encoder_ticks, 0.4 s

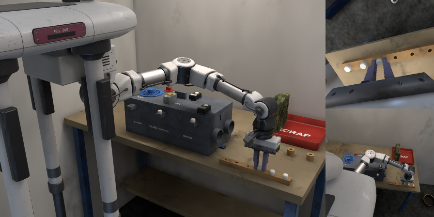R joints 8 93 102 90 -93 -79 -102, 581 -437 19, 0 0 -100, -8 100 0, 18. Torso joints 633. Base. Camera -447 -881 670, 70 61 -37, 65 -76 -2
2135,3109,3203,3077,988,1155,889,18,633,0,0,2048

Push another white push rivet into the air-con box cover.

2135,3113,3200,3078,984,1152,889,0,635,0,0,2048
